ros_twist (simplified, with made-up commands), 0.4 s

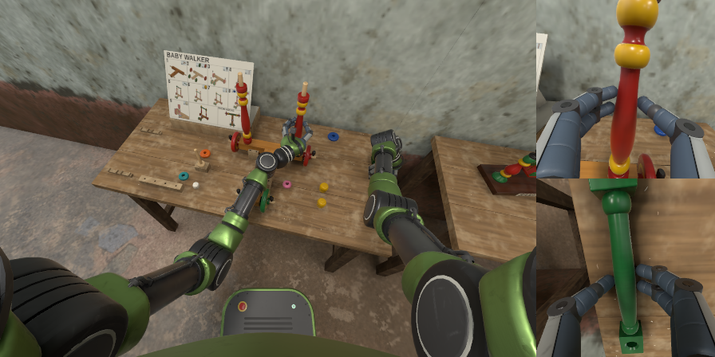R 632 -494 18, 0 0 -100, 19 98 0, 27, tips 0 -23 145, 12 21 147, -12 21 146. L 731 -119 248, 97 -25 0, -25 -97 0, 25, tips 0 23 146, 12 -18 147, -12 -20 146. Base. Head 0 57. Camera 104 -2 841, 54 0 -84, 0 -100 0

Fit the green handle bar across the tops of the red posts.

right_twist: {linear: {x: 0.000, y: 0.000, z: 0.000}, angular: {x: 0.00, y: 0.00, z: 0.00}}
right_gripper: {position: 0.007}
right_thumb: {thumb_x: 0.000, thumb_y: 0.006, thumb_z: -0.002}
right_index: {index_x: 0.000, index_y: -0.011, index_z: 0.000}
right_middle: {middle_x: 0.000, middle_y: -0.008, middle_z: 0.000}
left_twist: {linear: {x: -0.034, y: 0.008, z: -0.002}, angular: {x: 0.01, y: 0.05, z: 0.00}}
left_gripper: {position: 0.040}
left_thumb: {thumb_x: 0.000, thumb_y: 0.017, thumb_z: 0.001}
left_index: {index_x: 0.000, index_y: -0.025, index_z: 0.001}
left_middle: {middle_x: 0.000, middle_y: -0.018, middle_z: 0.001}
cmd_vel: {linear: {x: 0.000, y: 0.000}, angular: {z: 0.000}}
head: {pan: 0.00, tilt: 0.00}
